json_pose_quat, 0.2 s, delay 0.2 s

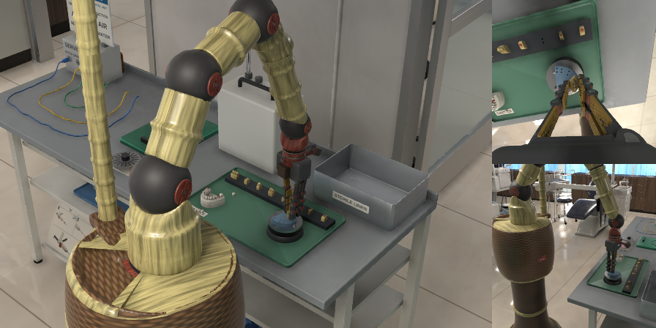R 524 257 98, 0 -1 -100, 19 -98 0, 20. Base. Camera -417 -1181 1355, 41 74 -54, 88 -48 0
{"arm": {"position": [0.524, 0.257, 0.098], "rotation": [0.002, 0.995, 0.097, -0.002], "gripper": 0.020}, "base": [0.000, 0.000, 0.000]}

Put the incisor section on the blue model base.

{"arm": {"position": [0.524, 0.257, 0.092], "gripper": 0.010}}
